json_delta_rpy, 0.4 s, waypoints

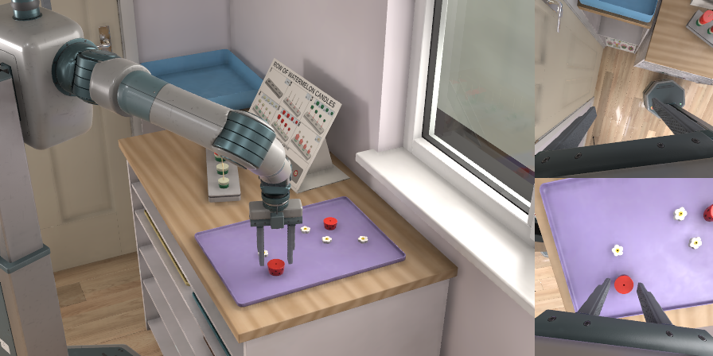R 333 -537 45, 0 1 -100, 75 -66 0, 61. L 384 545 435, 0 0 -100, 0 -100 0, 128. Base. Camera -868 -1659 1238, 63 60 -50, 69 -73 -1

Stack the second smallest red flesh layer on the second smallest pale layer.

{"right": {"position": {"x": 0.0, "y": 0.0, "z": -18.0}}, "left": {"position": {"x": 0.4, "y": 0.0, "z": -0.2}}, "base": {"forward": -0.1, "left": -0.1, "turn_left": 0.0}}
